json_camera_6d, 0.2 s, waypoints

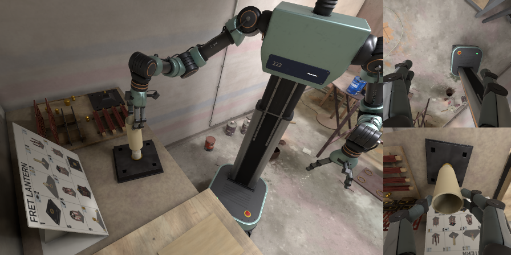R -228 -26 849, -28 78 56, 51 62 -60, 51, tips 0 -35 145, 12 33 146, -12 34 147. L 565 201 895, -11 74 67, -88 -38 27, 126, tips 0 75 145, 12 -74 147, -12 -74 147. Base. Camera 1669, 11 -74 -67
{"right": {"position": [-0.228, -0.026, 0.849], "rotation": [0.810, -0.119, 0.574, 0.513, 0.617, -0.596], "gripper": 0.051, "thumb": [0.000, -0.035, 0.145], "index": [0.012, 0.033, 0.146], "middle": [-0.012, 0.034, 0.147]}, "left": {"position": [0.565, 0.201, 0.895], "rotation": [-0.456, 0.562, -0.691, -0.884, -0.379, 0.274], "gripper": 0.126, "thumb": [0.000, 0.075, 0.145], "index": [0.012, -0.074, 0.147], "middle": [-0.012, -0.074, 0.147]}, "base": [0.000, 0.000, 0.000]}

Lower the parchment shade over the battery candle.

{"right": {"position": [-0.229, -0.022, 0.852], "rotation": [0.811, -0.119, 0.573, 0.513, 0.616, -0.597], "gripper": 0.037, "thumb": [0.000, -0.027, 0.144], "index": [0.012, 0.028, 0.146], "middle": [-0.012, 0.028, 0.146]}, "left": {"position": [0.565, 0.200, 0.895], "rotation": [-0.456, 0.562, -0.690, -0.884, -0.379, 0.275], "gripper": 0.126, "thumb": [0.000, 0.075, 0.145], "index": [0.012, -0.074, 0.147], "middle": [-0.012, -0.074, 0.147]}, "base": [0.000, 0.000, 0.000]}
